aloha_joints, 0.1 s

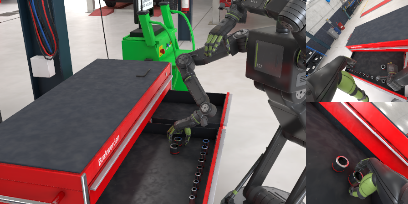R joints 69 31 -119 103 -162 90 -47, 462 -195 747, 18 -13 -98, 80 -56 22, 54, tips 16 13 124, 24 81 125, 6 82 126, -10 42 60, -22 40 54. L joints 131 11 -84 106 96 -95 96, 358 -46 1221, 0 0 -100, -100 0 0, 96, tips 15 12 123, 21 -106 124, 4 -106 125, -13 -107 122, -28 -104 102. Torso joints 431. Camera 1309 1098 1606, -45 -81 -38, -87 49 -3
[2.290, 0.198, -1.468, 1.857, 1.673, -1.663, 1.668, 1.00, 0.015, 0.012, 0.123, 0.021, -0.106, 0.124, 0.004, -0.106, 0.125, -0.013, -0.107, 0.122, -0.028, -0.104, 0.102, 1.200, 0.537, -2.072, 1.796, -2.827, 1.563, -0.823, 0.56, 0.016, 0.013, 0.124, 0.024, 0.081, 0.125, 0.006, 0.082, 0.126, -0.010, 0.042, 0.060, -0.022, 0.040, 0.054, 0.431]

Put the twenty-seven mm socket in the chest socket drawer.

[2.290, 0.198, -1.468, 1.857, 1.673, -1.663, 1.668, 1.00, 0.015, 0.012, 0.123, 0.021, -0.106, 0.124, 0.004, -0.106, 0.125, -0.013, -0.107, 0.122, -0.028, -0.104, 0.102, 1.198, 0.536, -2.073, 1.794, -2.828, 1.563, -0.822, 0.60, 0.015, 0.009, 0.124, 0.024, 0.081, 0.125, 0.007, 0.081, 0.126, -0.010, 0.041, 0.064, -0.021, 0.039, 0.058, 0.431]
